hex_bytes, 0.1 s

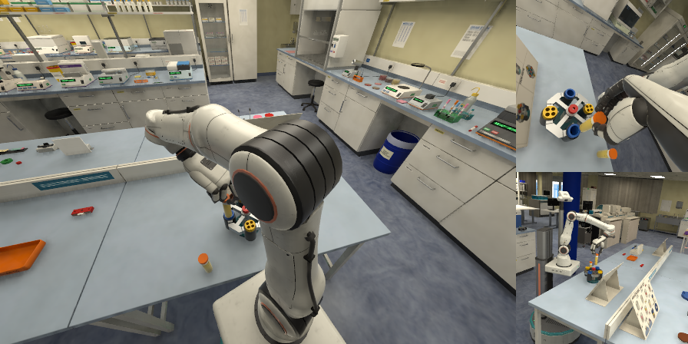R -119 486 394, 2 100 0, 93 -2 -38, 25, tips 21 43 175, 33 88 177, 9 90 178, -15 61 79, -31 59 72. Base. Camera 759, 0 68 73, 100 0 0

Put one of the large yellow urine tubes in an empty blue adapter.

8357D4831800800800ED4800800800800800800800800800800800800800800800800800800
